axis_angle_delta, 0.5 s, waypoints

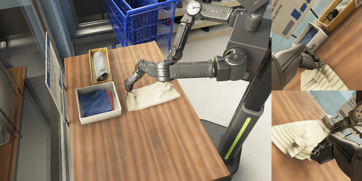R 452 39 836, 1 2 -100, 50 87 2, 0, tips 13 26 104, 19 38 104, 4 38 105, -11 38 102, -23 40 92. L 623 198 839, -4 8 -100, -77 -64 -2, 0, tips 12 -31 106, 19 -40 105, 4 -43 107, -11 -38 102, -23 -40 92. Base. Camera 127 1059 1906, 31 -60 -74, -90 -43 -3

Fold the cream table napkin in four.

right position: -0.1 0.0 0.5; rotation: -0.53 0.43 0.73 0.5; gripper: 0.0; thumb: 0.2 2.0 -0.7; index: -0.4 -1.0 -0.5; middle: 0.0 -0.6 -0.3; ring: 0.0 0.0 0.0; little: 0.0 0.0 0.0
left position: 0.0 0.1 0.3; rotation: -0.17 0.15 -0.98 0.3; thumb: 0.3 -2.6 -1.0; index: -0.2 1.2 -0.5; middle: 0.0 0.9 -0.5; ring: 0.0 0.0 0.0; little: 0.0 -0.1 0.0
base: 0.0 0.0 0.0
